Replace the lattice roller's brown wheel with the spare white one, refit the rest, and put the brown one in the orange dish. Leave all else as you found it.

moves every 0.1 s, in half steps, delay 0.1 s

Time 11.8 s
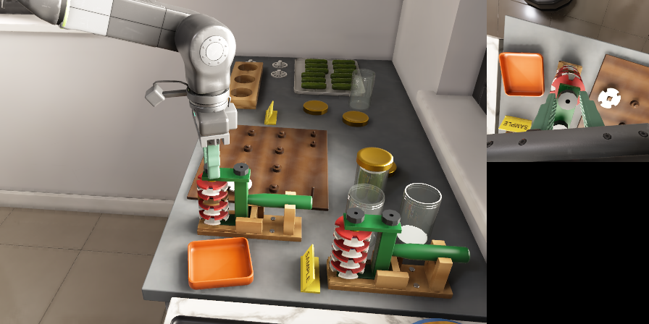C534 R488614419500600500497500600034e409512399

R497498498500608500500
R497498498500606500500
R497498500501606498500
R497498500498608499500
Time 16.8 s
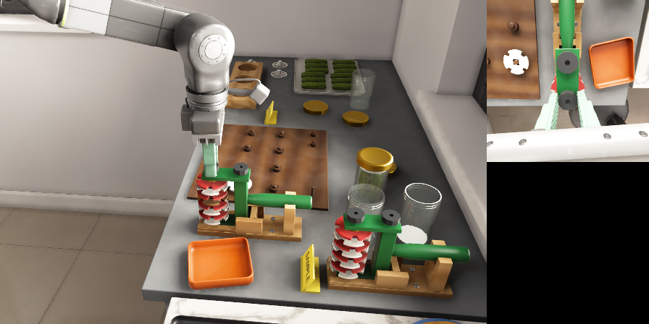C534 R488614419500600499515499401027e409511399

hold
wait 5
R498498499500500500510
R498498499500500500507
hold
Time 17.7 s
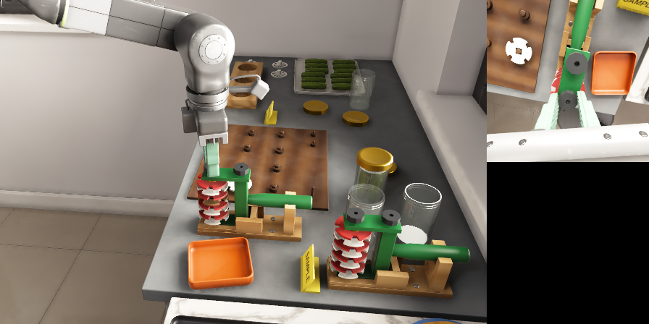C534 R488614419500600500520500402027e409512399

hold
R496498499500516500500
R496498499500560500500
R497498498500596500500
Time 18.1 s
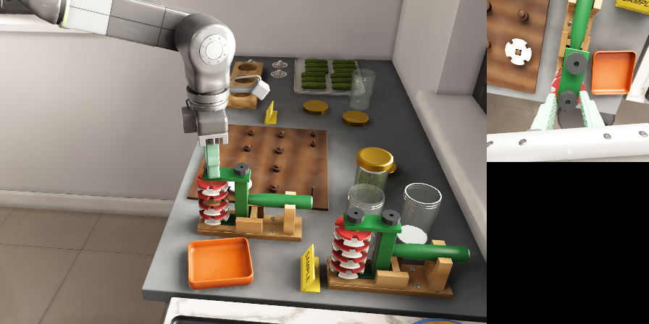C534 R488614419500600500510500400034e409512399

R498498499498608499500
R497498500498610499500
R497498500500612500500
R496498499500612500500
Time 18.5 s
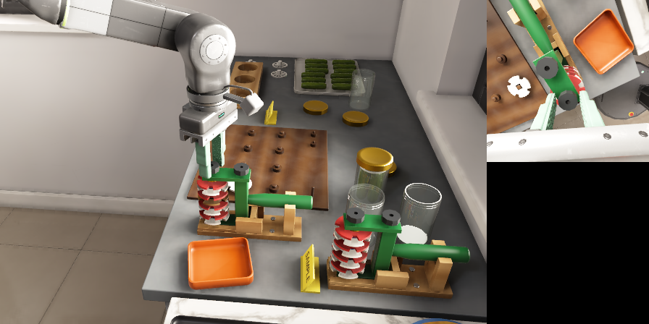C534 R488614419500600499434499425034e409512399

R497498500498612499500
R497498500498610499500
R497498500500610500500
R497498498500612500500
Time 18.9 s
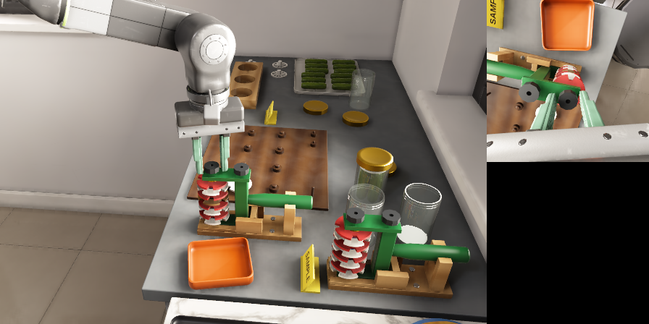C534 R488614419500600499400499498034e409512399

R498498499500612500500
R497498500500610500500
R497498500500610500500
R496498499498612499500
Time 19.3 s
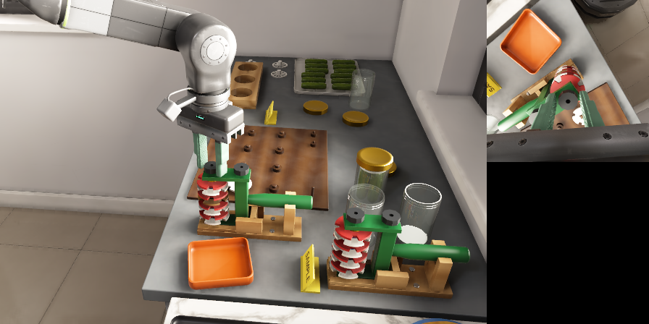C534 R488614419499600500432499573034e409512399

R497498498498612499500
R497498500500610500500
R497498500500610500500
R498498499500612500500
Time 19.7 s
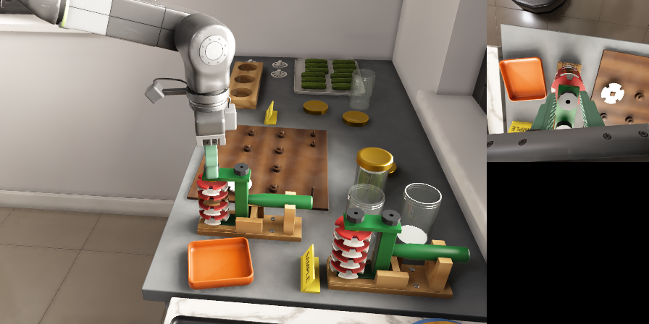C534 R488614419499600500509500600034e409512399

R498498499500612500500
R498498499498610499500
R497498500498610499500
R497498500501610498500
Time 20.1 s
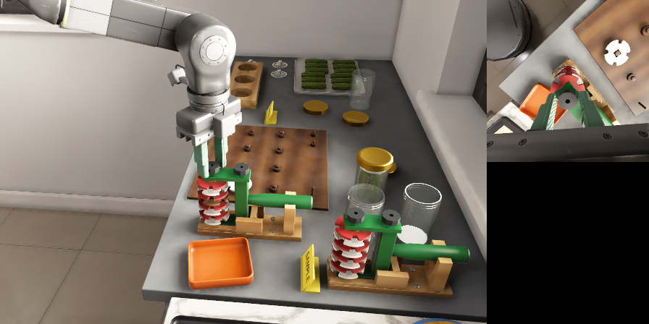C534 R488614419500600500580500560034e409512399

R497498500501612498500
R497498498500594500500
R497498500500550500500
R497498500
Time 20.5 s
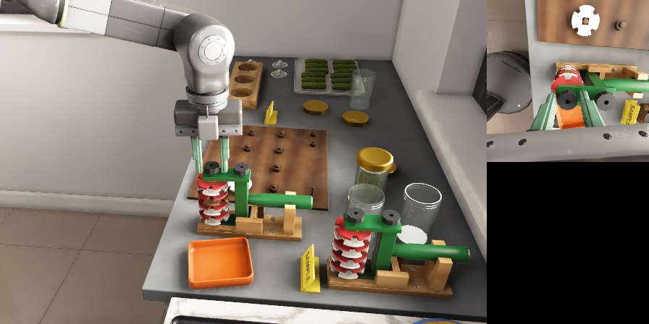C534 R488614419500600500600500492034e409511399

R497498500500502500500
R497498498500500500487
hold
hold
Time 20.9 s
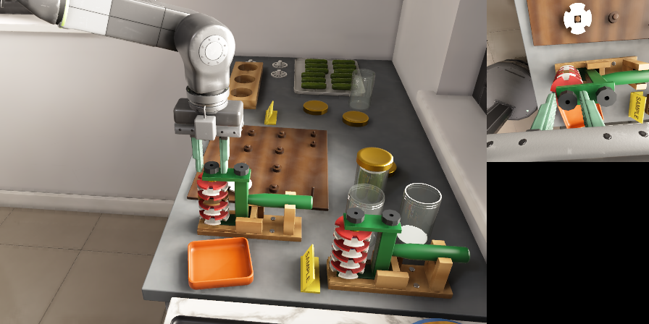C534 R488614419500600500599500489034e409511398

R497498500
hold
hold
R497498500500482500500
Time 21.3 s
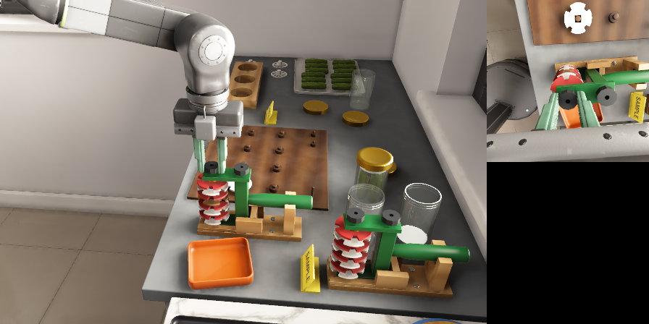C534 R488614419500600500599500489026e409511399

R497498500500440500493
R497498500500404500504
R497498500501392498500
R497498500501390498500
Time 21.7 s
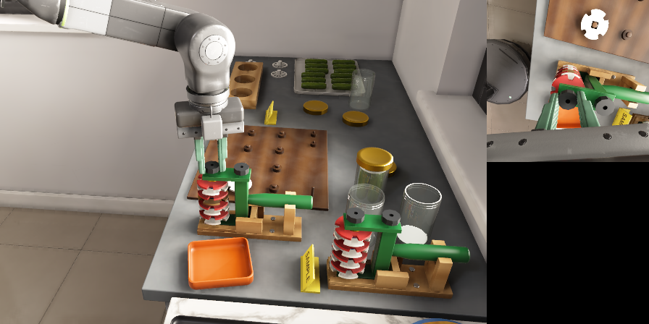C534 R488614419500600500592500539026e409511399

R497498500500388500500
R497498500500388500500
R496498499502390501500
R497498498502390501500
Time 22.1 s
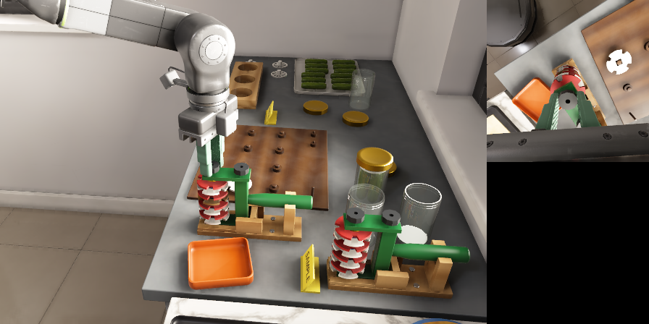C534 R488614419500600500533500594026e409511399

R497498498500388500500
R498498499500388500500
R497498500500388500500
R497498500500390500500
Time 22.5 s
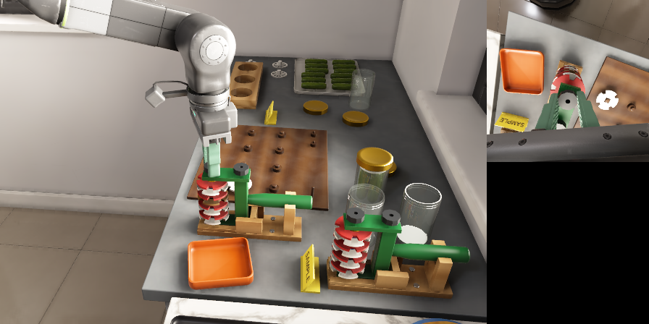C534 R488614419499600500452500588026e409512399

R496498499500390500500
R497498498502388501500
R497498498502388501500
R498498499500390500500
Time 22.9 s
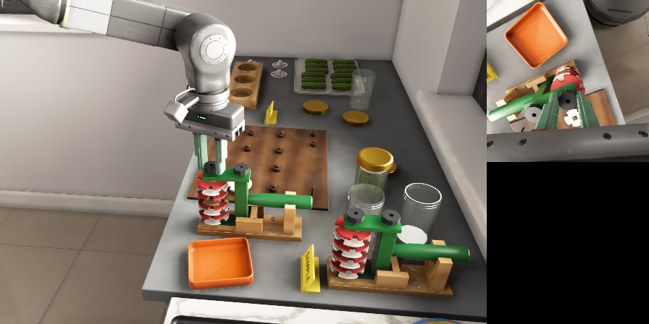C534 R488614419499600500403499523026e409512399

R497498500500390500500
R497498500502388501500
R497498500502388501500
R498498499500388500500
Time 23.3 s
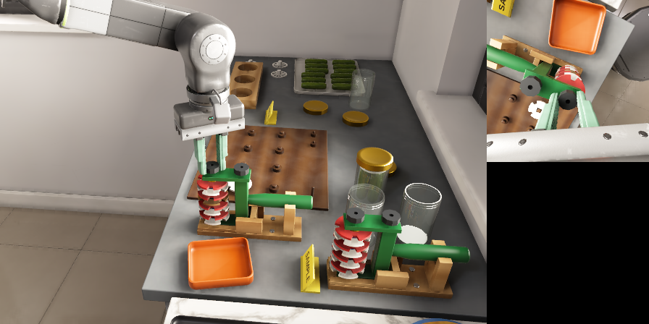C534 R488614419499600499418499443026e409512399

R498498499500388500500
R497498500502390501500
R497498500502390501500
R497498500503406500500
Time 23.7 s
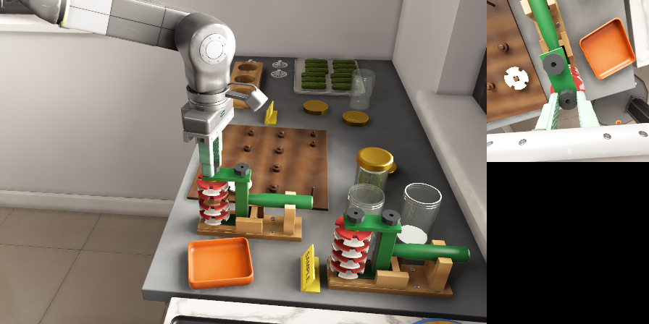C534 R488614419500600499487499401026e409512399

R497498500501448498500
hold
hold
R497498498500500500510
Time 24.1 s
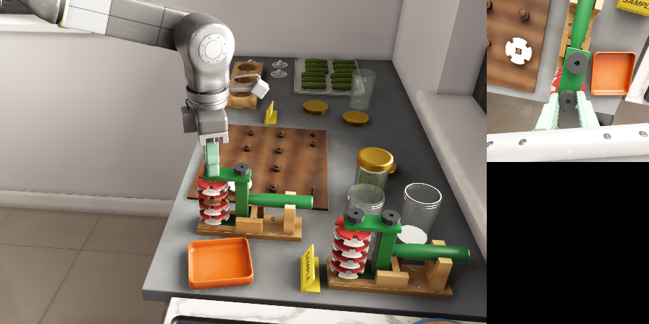C534 R488614419500600499521499402025e409511399

R497498498500500500508
hold
hold
R497498500500504500500
R497498500500538500500
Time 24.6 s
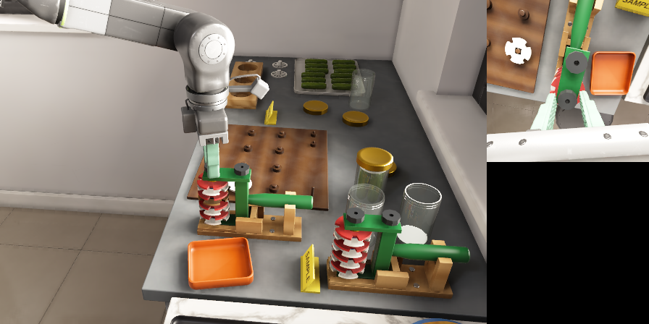C534 R488613419500600499520499402033e409511399

R497498500500582500500
R497498500501604498500
R498498499501610498500
R497498498500612500500
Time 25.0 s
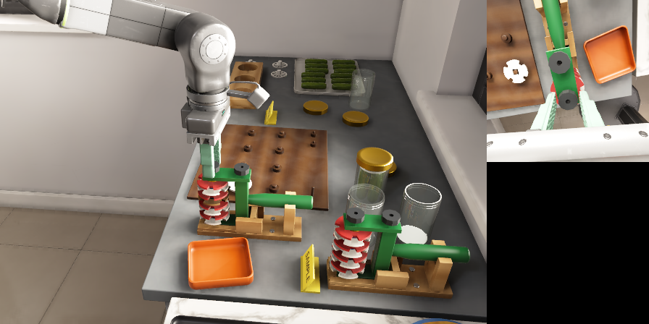C534 R488614419500600500461500408033e409511399

R497498500499612502500
R497498500500610500500
R497498500498610499500
R496498499498612499500
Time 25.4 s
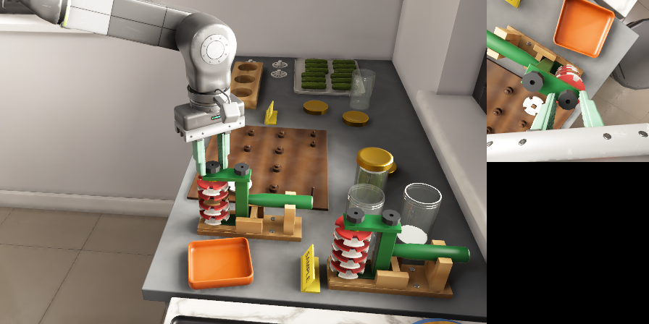C534 R488614419500600500405500468033e409512399

R497498500500612500500
R497498500500610500500
R497498498500610500500
R497498498500612500500
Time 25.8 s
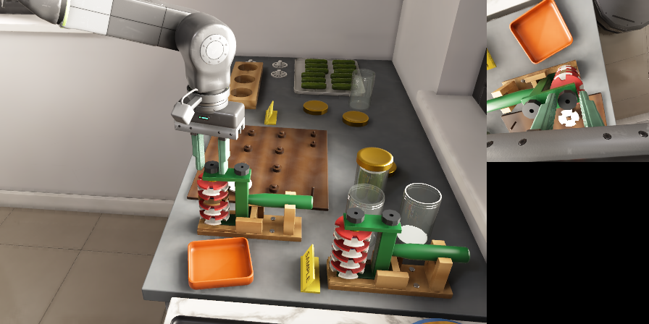C534 R488614419499600500413499549033e409512399

R498498499500612500500
R497498500500610500500
R497498500498610499500
R497498500498612499500
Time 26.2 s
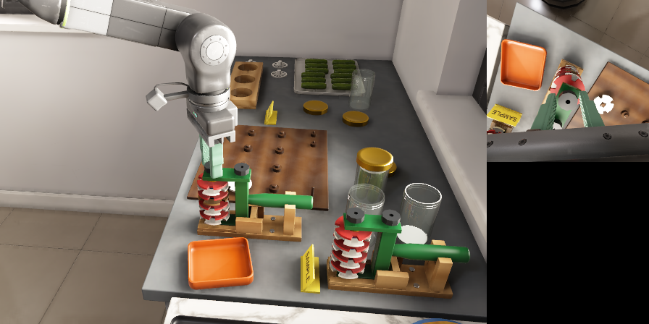C534 R488614419499600501478499598033e409511399

R497498500500612500500
R497498500500610500500
R497498498500610500500
R497498498500610500500
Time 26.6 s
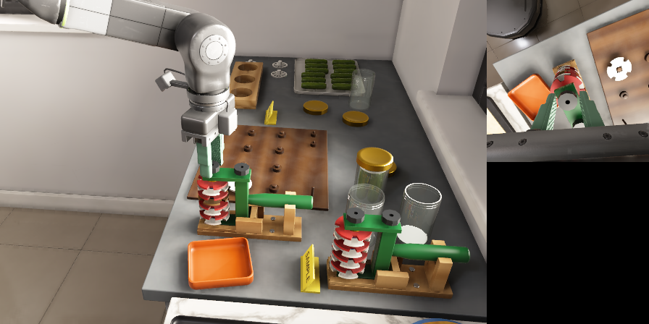C534 R488614419500600500558500582033e409511399

R498498499500612500500
R497498500498612499500
R497498500498608499500
R497498500501572498500
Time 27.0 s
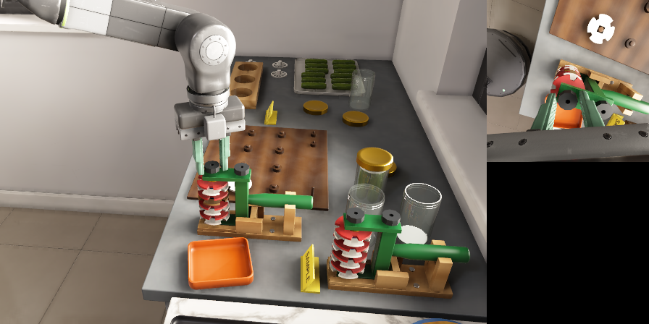C534 R488614419500600500599500512033e409511399

R498498499501530498500
hold
R497498500500500500488
hold
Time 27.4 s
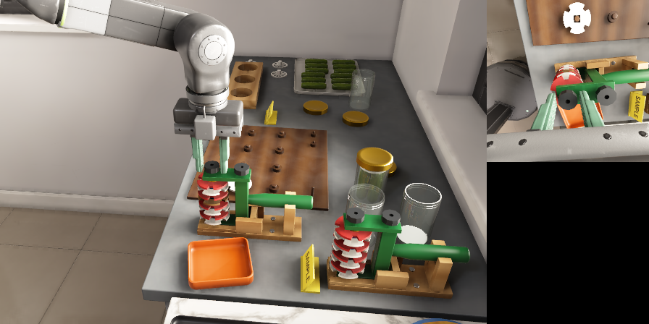C534 R488614419501600500599500489033e409511399

hold
hold
R496498499500496500500
R496498499500462500491
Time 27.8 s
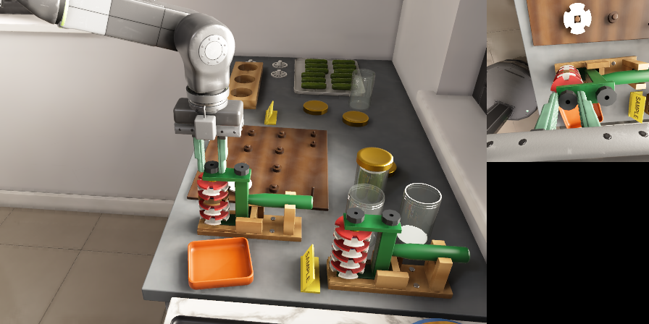C534 R488614419500600500599500489027e409511399

R496498499500418500500
R497498500500394500500
R498498499500390500500
R498498499500390500500
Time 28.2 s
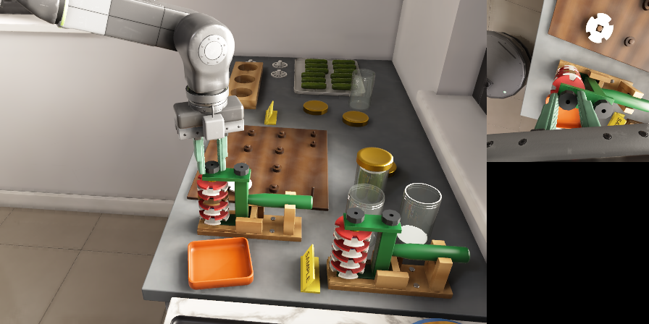C534 R488614419500600500588500548027e409511399

R498498499500388500500
R497498500500388500500
R497498500502390501500
R497498500502390501500
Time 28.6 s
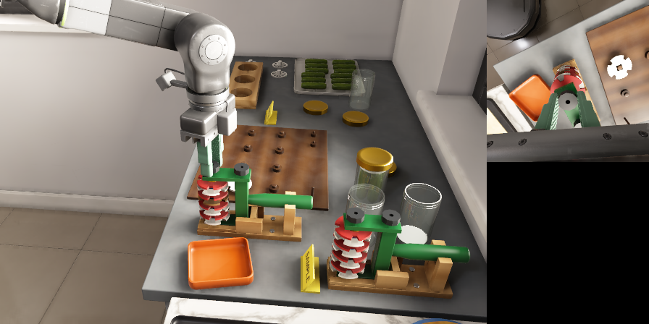C534 R488614419500600500523500597027e409512399

R496498499500388500500
R496498499500388500500
R497498498502388501500
R498498499502390501500
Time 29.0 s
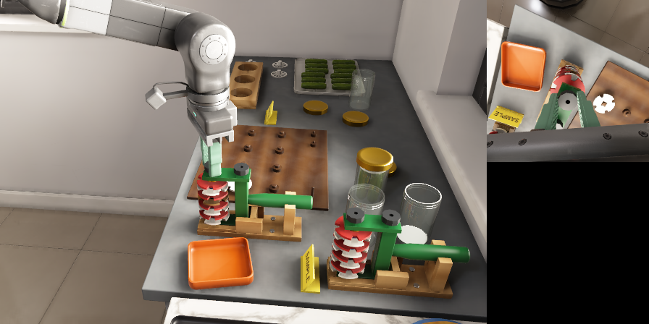C534 R488613419500600500443500582027e409512399

R497498500500390500500
R497498500500388500500
R497498500502388501500
R496498499502388501500
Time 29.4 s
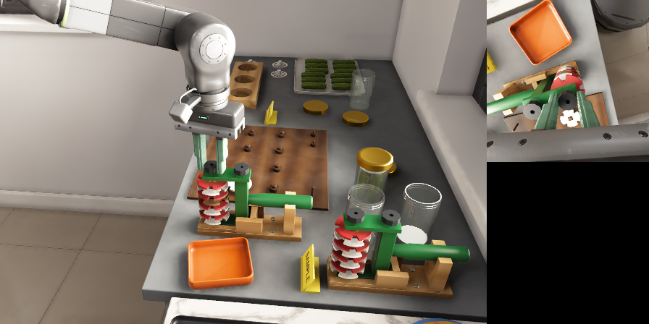C534 R488613419500600499401500512027e409512399

R496498499502390501500
R496498499500390503500
R498498499499388502500
R498498499500388500500
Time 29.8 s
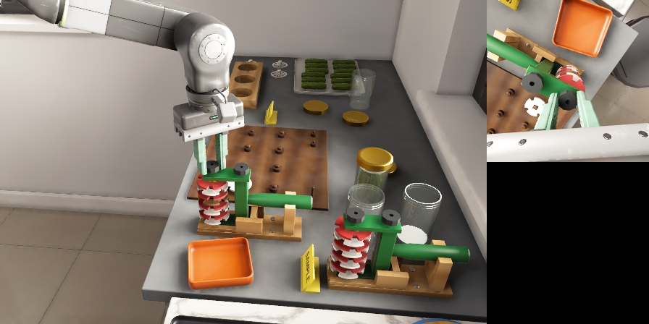C534 R488613419500600499424500435027e409511399

R498498499502390501500
R497498500500390500500
R497498500500392500500
R496498499500426500500
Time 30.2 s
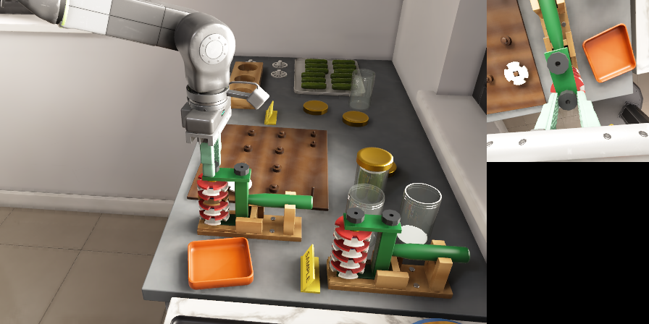C534 R488613419500600499497499400027e409511399

R497498498500470500500
hold
hold
R497498500500500500510
